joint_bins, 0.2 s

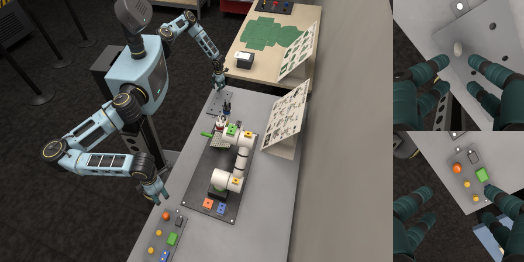R joints 97 131 -94 137 -92 95 -134, 219 -459 1075, 0 0 -100, 76 -64 0, 58, tips 18 -37 131, 19 37 131, -19 37 131, -19 -37 131. L joints 64 83 -111 98 -103 45 -18, 324 453 816, 0 0 -100, 77 -63 0, 20, tips 19 18 131, 19 -18 131, -19 -18 131, -19 18 131. Torso joints 805. Base. Camera 486 -736 1896, -17 58 -80, 98 21 -6

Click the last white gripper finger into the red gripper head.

128 128 128 128 128 128 128 133 128 128 128 128 128 128 128 128 128 128 128 128 142 116 101 117 132 113 131 47 128 128 128 128 128 128 128 128 128 128 128 128 128 128 128 128
